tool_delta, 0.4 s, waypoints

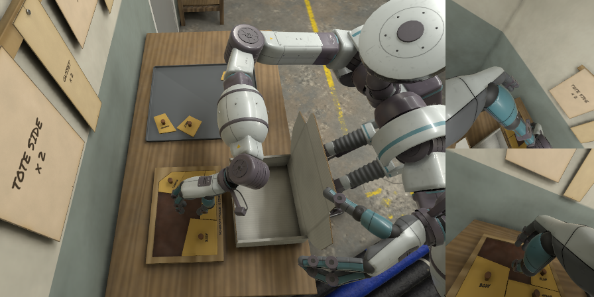R -107 845 266, -25 95 -19, -96 -21 20, 35, tips 21 30 153, 34 86 155, 9 85 154. L 183 551 133, -83 33 45, 43 -15 89, 119, tips 21 13 152, 30 -130 154, 6 -130 154. Base. Camera 1834, -1 87 49, 100 1 0

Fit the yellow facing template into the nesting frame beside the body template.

R370584475481514499500t500500500i500500500m500501500 L501500499500500500500 B500500500
